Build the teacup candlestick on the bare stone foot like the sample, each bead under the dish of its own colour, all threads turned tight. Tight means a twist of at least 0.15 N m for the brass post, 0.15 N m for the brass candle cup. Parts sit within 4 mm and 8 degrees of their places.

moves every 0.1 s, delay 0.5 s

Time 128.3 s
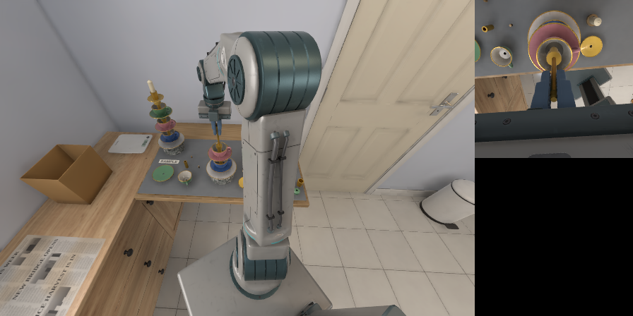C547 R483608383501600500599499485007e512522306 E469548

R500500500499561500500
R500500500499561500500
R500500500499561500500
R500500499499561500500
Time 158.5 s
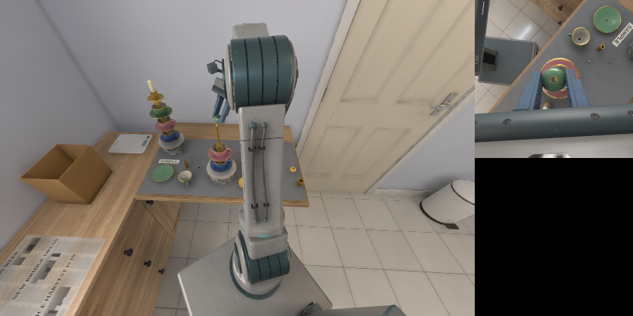C547 R484590381463587467433500575030e509525314 E469548

R501501500
R501503501
R501505501
R501506501
R500505500
R500505500
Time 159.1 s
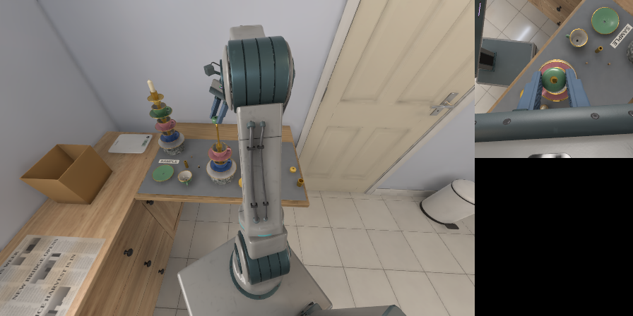C547 R482592381463587467434500575030e508525315 E469548

R500504500
hold
hold
hold
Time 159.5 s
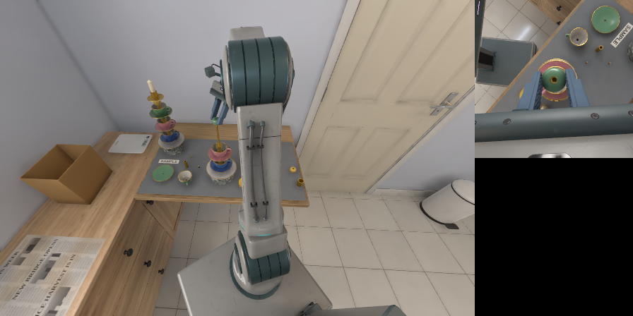C547 R482593382463587467434500575030e508526316 E469548

R500511499
R500522499
R500532500
R500534501
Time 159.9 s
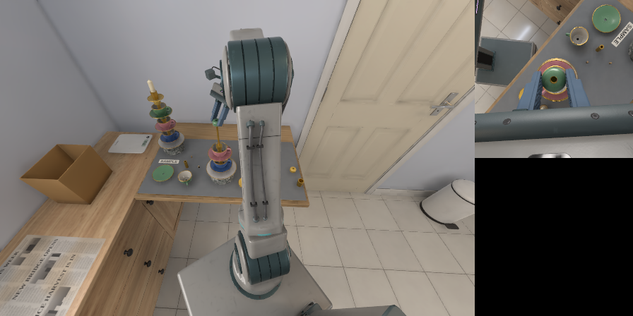C547 R482595382463587467434500575030e508526316 E469548

R500535500
R500534500
R500530500
R500525500
R500518500
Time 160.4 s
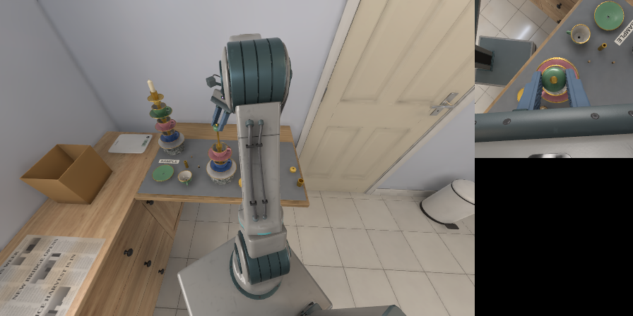C547 R482602382463587467434500575030e508526318 E469548

R500512499
R500506500
R500502500500500500514
hold
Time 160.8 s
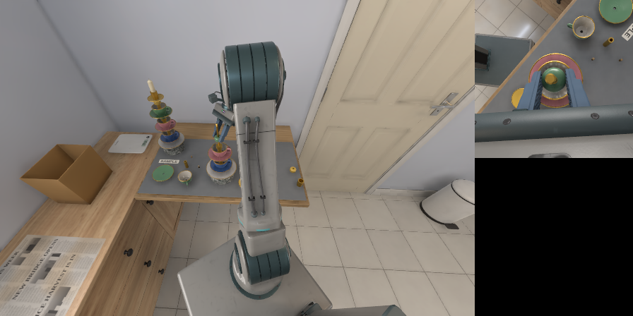C547 R482616382463587467434500575030e507529322 E469548

hold
hold
hold
hold
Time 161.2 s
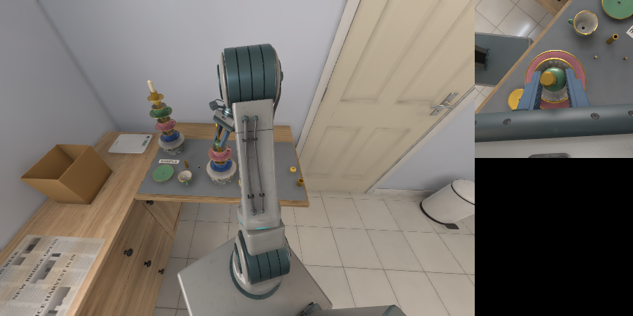C547 R482621382463587467434500575030e506530324 E469548

R500487500
R500473500500501500500
R497458500
R492453500500502500522
R475465502500503500500
R458484502500505500531
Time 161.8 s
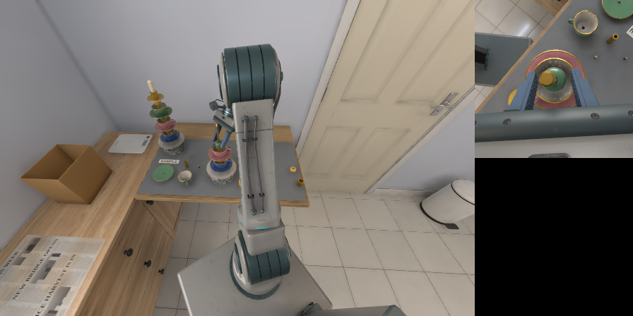C547 R482621382463587467434500575044e506530324 E469548

R447503502500506500500
R445513502500506500521
R447520503500505500500
R448524503500505500503
